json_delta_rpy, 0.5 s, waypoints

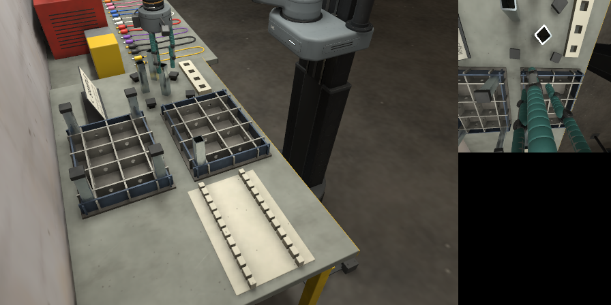R 571 -61 186, -1 0 -100, -71 -71 1, 49. Base. Camera 808 994 783, -30 -65 -70, -91 42 0

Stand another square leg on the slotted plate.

{"arm": {"position": {"x": -17.0, "y": -85.6, "z": -9.9}, "rotation": {"roll": 0.2, "pitch": -0.3, "yaw": 24.9}}}
